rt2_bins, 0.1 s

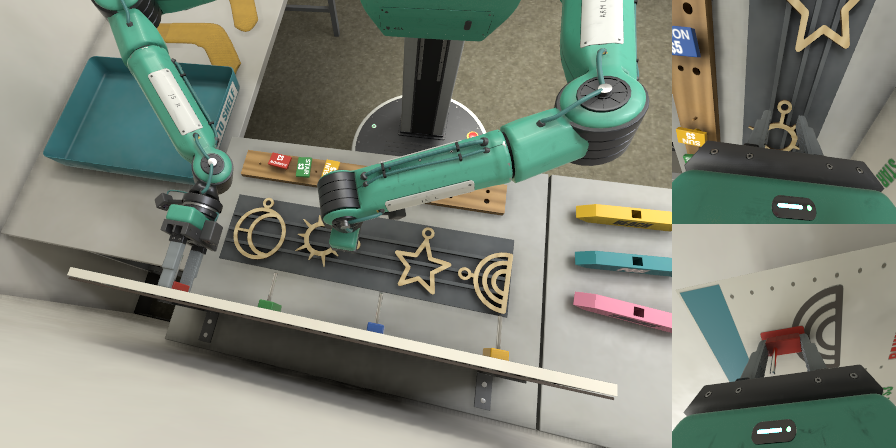R 792 -345 253, 100 1 0, 0 0 -100, 47. L 611 -95 77, 0 0 -100, 100 1 0, 38. Base. Camera 823 24 837, -29 -20 -94, -21 97 -14

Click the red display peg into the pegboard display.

0 125 128 128 128 128 128 170 128 128 128 128 128 128 168 128 128 128
